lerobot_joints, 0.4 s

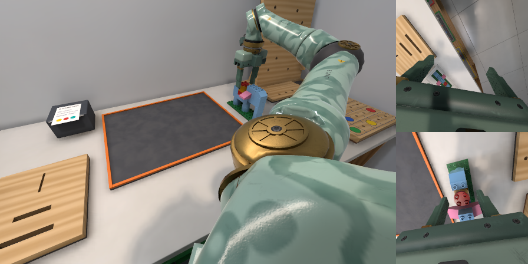R joints 96 120 -67 73 -128 123 -40, 212 -751 119, 1 -2 -100, -74 -67 0, 58. L joints 151 29 -100 98 163 -116 106, 511 110 236, 1 0 -100, 0 100 0, 110. Torso joints 112. Base. Head -73 39. Camera 207 -82 389, 23 -74 -64, -96 -29 0
{"right_j1.pos": 96.1, "right_j2.pos": 119.6, "right_j3.pos": -67.5, "right_j4.pos": 72.7, "right_j5.pos": -128.4, "right_j6.pos": 123.3, "right_j7.pos": -40.2, "right_grip.pos": 53, "left_j1.pos": 150.9, "left_j2.pos": 28.6, "left_j3.pos": -100.2, "left_j4.pos": 97.9, "left_j5.pos": 163.4, "left_j6.pos": -115.9, "left_j7.pos": 106.4, "left_grip.pos": 100, "t1.pos": 111.7, "forward.pos": 0.0, "left.pos": 0.0, "turn_left.pos": 0.0, "pan.pos": -72.9, "tilt.pos": 39.4}

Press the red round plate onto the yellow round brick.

{"right_j1.pos": 94.7, "right_j2.pos": 119.5, "right_j3.pos": -65.9, "right_j4.pos": 72.1, "right_j5.pos": -128.3, "right_j6.pos": 124.1, "right_j7.pos": -40.8, "right_grip.pos": 53, "left_j1.pos": 150.8, "left_j2.pos": 28.7, "left_j3.pos": -100.2, "left_j4.pos": 97.9, "left_j5.pos": 163.3, "left_j6.pos": -115.9, "left_j7.pos": 106.3, "left_grip.pos": 100, "t1.pos": 111.8, "forward.pos": -0.1, "left.pos": -0.1, "turn_left.pos": 0.0, "pan.pos": -72.9, "tilt.pos": 39.4}
